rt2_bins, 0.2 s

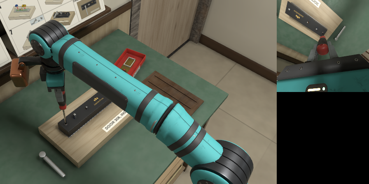R 815 118 262, 0 0 -100, -78 62 0, 31. Base. Camera 249 427 992, 41 -52 -75, -72 -69 8

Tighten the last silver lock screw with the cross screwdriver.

0 129 128 128 127 129 43 205 128 128 128
